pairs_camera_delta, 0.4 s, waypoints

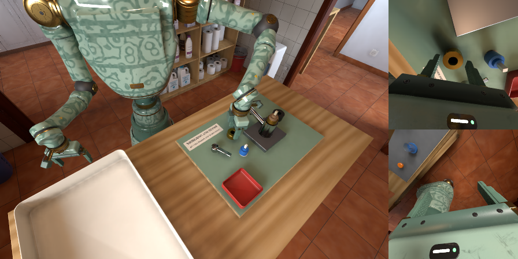R -527 142 791, -3 63 78, -99 11 -13, 110. L 177 5 792, -3 63 78, 12 78 -62, 62. Base. Camera 1505, 3 -63 -78

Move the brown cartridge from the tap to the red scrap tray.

R: position x=+0 y=+0 z=+0 | L: position x=+2 y=-42 z=-52 rotation rx=-0.1 ry=+7.5 rz=+9.3 grip=-24
